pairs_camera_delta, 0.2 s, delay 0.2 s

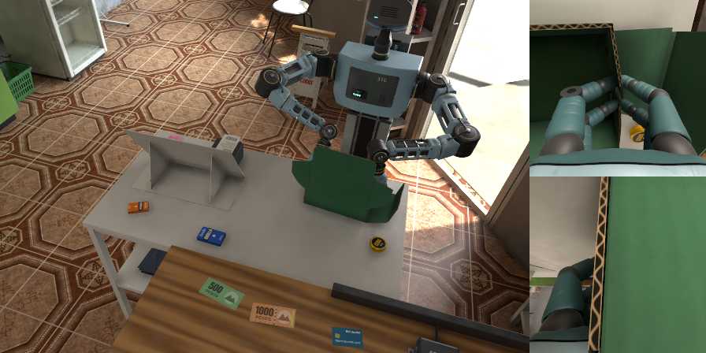R 183 33 1621, -31 95 3, 92 30 -27, 6, tips 19 -12 128, 19 10 126, -19 10 127, -19 -11 128. L 415 83 1559, 10 77 63, 89 21 -40, 0, tips 18 8 131, 19 -6 126, -19 -6 126, -19 8 126. Base. Camera 2022, 2 -73 -68

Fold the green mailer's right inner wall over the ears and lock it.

R: position x=-2 y=+12 z=+6 rotation rx=-0.9 ry=-0.5 rz=+0.3 grip=-6 thumb thumb_x=+0 thumb_y=+1 thumb_z=+0 index index_x=-1 index_y=-4 index_z=-2 middle middle_x=-1 middle_y=-5 middle_z=-2 ring ring_x=-1 ring_y=+8 ring_z=-3 | L: position x=-1 y=+2 z=+1 rotation rx=+0.3 ry=+0.1 rz=+0.1 thumb thumb_x=+0 thumb_y=-15 thumb_z=-7 index index_x=+0 index_y=+15 index_z=-8 middle middle_x=+0 middle_y=+13 middle_z=-8 ring ring_x=+0 ring_y=-15 ring_z=-8 | base forward=+0 left=+0 turn_left=+0.0
